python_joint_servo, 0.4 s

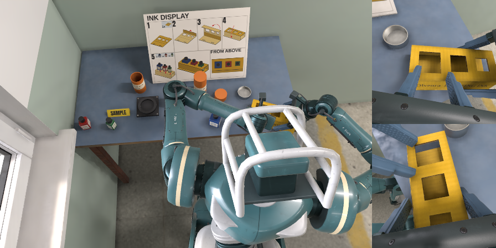R joints 49 50 -50 118 -94 73 -27, 412 -105 22, 8 59 -81, 99 -13 0, 89. L joints 82 18 -88 127 -137 94 88, 398 -28 59, 61 -20 -76, -31 -95 0, 48. Torso joints 247. Base. Camera -170 132 1094, 41 11 -90, 18 -98 -4
right.servo_j([0.854, 0.874, -0.880, 2.056, -1.642, 1.283, -0.466])
right.gripper.move(0.089)
left.servo_j([1.431, 0.306, -1.544, 2.213, -2.389, 1.634, 1.540])
left.gripper.move(0.048)
torso.move(0.247)
base.move(0.000, 0.000, 0.000)

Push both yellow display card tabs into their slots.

right.servo_j([0.851, 0.878, -0.880, 2.067, -1.640, 1.283, -0.466])
right.gripper.move(0.080)
left.servo_j([1.420, 0.305, -1.556, 2.235, -2.403, 1.647, 1.560])
